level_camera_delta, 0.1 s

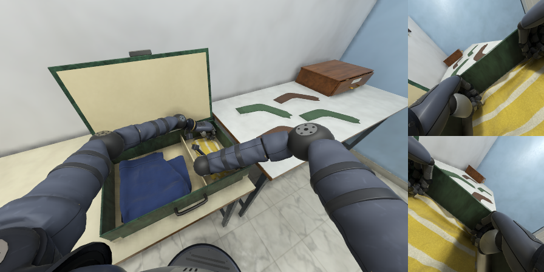R 123 563 372, 26 94 21, 79 -33 52, 0, tips 16 45 122, 22 59 126, 4 59 125, -13 54 122, -27 55 110. L 40 564 542, 32 95 7, -90 32 -30, 0, tips 14 -45 123, 21 -57 126, 4 -56 125, -12 -52 122, -28 -54 109. Base. Head 10 45. Camera 595, 0 71 71, 100 0 0

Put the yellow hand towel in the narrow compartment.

R501500500t500496501i499496499m500498499r500503500l500504500 L501500500500500500509t501511502i500499500m500497501r500494500l501494500 B500500500
